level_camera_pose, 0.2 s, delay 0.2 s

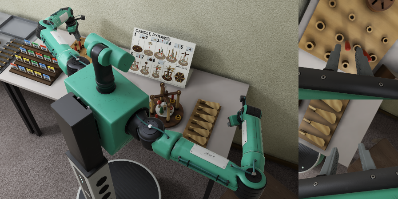R 422 1258 880, -9 91 40, 98 0 22, 40. L -510 1360 1693, 21 98 -1, -1 0 -100, 29. Base. Camera 1473, -1 77 64, 100 1 0
R605815470491591540598500522040 L373840673521598499499500400029 B500500500

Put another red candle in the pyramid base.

L372841673520598500499500400029
